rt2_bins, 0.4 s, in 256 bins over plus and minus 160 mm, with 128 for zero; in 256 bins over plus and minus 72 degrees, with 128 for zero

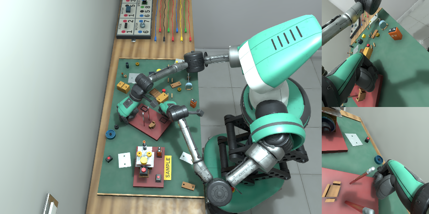R 662 38 29, 1 0 -100, 80 59 1, 0, tips 21 44 80, 15 59 127, 6 43 74, -10 40 66, -22 39 59. L 478 15 28, 17 2 -98, -14 99 -1, 0, tips 21 -44 80, 17 -47 124, 6 -43 75, -10 -40 66, -22 -39 59. Base. Camera 497 732 1157, 1 -57 -82, -100 -2 0

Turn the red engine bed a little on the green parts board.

0 128 126 128 128 128 125 255 128 128 128 129 123 126 128 128 128 128 128 128 128 128 128 127 130 128 128 129 125 255 128 128 128 128 128 128 128 128 128 128 128 128 128 128 128 128 128 128
